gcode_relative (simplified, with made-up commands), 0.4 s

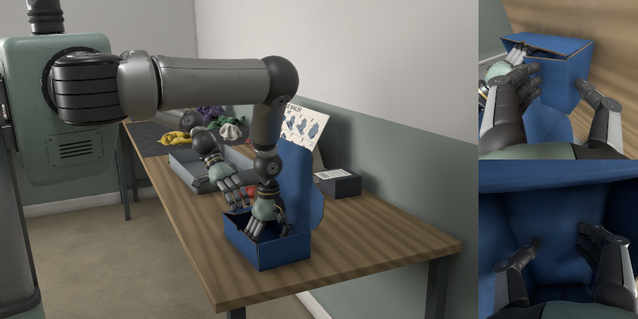R 528 -37 840, -1 0 -100, -99 12 1, 58, tips 0 -39 145, 23 38 147, 0 38 147, -23 38 147. L 510 106 909, 9 -67 -73, 25 73 -64, 52, tips 0 36 145, 23 -36 147, 0 -34 147, -23 -35 146. Base. Camera -84 -971 1425, 47 83 -29, 86 -50 -5

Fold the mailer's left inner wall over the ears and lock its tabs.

T1 G91 G1 X0.0 Y0.0 Z0.0 A0.0 B0.0 C0.0 S63.4
T1 M100 (thumb) 0.0 0.0 -0.9
T1 M100 (index) 0.0 0.1 -1.0
T2 G91 G1 X-1.2 Y-6.8 Z-12.9 A12.5 B-5.0 C2.7 S52.8
